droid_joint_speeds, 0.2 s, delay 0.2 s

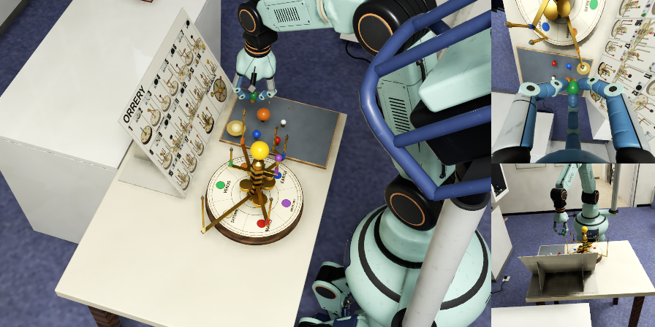R joints 24 14 107 3 51 -11, 409 -183 245, 1 -1 -100, 97 -25 1, 17, tips 0 -17 145, 14 8 145, -14 8 145. Torso joints 277. Base. Camera 113 698 1265, 19 -54 -82, -92 -38 4

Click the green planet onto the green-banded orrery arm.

[-0.50, -0.30, 0.12, -0.08, 0.14, 0.88, 0.98, 0.000, 0.000, 0.000, 0.000, 0.000, 0.000, 0.000, 0.000, 0.000, 0.000, 0.000, 0.000, 0.00]
